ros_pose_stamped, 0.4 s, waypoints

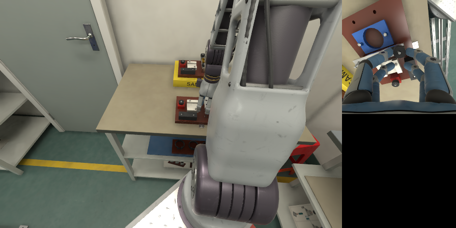R 558 -271 75, 1 0 -100, -48 87 -1, 25, tips 19 -19 147, 18 22 147, -18 19 146, -18 -18 146. Base. Camera 287 141 543, 53 -42 -74, -63 -78 0
pose: {position: {x: 0.5582, y: -0.2709, z: 0.0749}, orientation: {x: -0.250, y: 0.968, z: -0.003, w: 0.004}}
gripper: {position: 0.0249}
thumb: {thumb_x: 0.0187, thumb_y: -0.0189, thumb_z: 0.1469}
index: {index_x: 0.0184, index_y: 0.0219, index_z: 0.1471}
middle: {middle_x: -0.0184, middle_y: 0.0189, middle_z: 0.1463}
ring: {ring_x: -0.0184, ring_y: -0.0183, ring_z: 0.1464}
base: {forward: 0.0000, left: 0.0000, turn_left: 0.000}

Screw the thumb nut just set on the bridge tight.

pose: {position: {x: 0.5582, y: -0.2837, z: 0.0749}, orientation: {x: 0.119, y: 0.993, z: -0.003, w: 0.003}}
gripper: {position: 0.0064}
thumb: {thumb_x: 0.0187, thumb_y: -0.0080, thumb_z: 0.1428}
index: {index_x: 0.0184, index_y: 0.0050, index_z: 0.1408}
middle: {middle_x: -0.0184, middle_y: 0.0047, middle_z: 0.1412}
ring: {ring_x: -0.0184, ring_y: -0.0036, ring_z: 0.1412}
base: {forward: 0.0000, left: 0.0001, turn_left: 0.000}
